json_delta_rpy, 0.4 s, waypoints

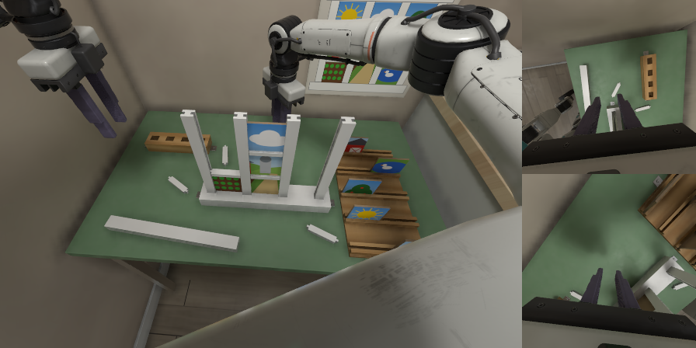R 612 -258 877, 1 -2 -100, -99 -16 0, 30. L 601 144 1018, 0 0 -100, 91 -41 0, 40. Base. Head -20 53. Camera 140 -25 1339, 56 -21 -80, -34 -94 0

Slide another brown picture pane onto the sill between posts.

{"right": {"position": {"x": -0.5, "y": 0.8, "z": -18.9}, "rotation": {"roll": 1.0, "pitch": 0.2, "yaw": -1.2}}, "left": {"position": {"x": -0.2, "y": 0.0, "z": 0.0}}, "base": {"forward": 0.2, "left": -0.1, "turn_left": 0.0}, "head": {"pan": 0.1, "tilt": 0.0}}
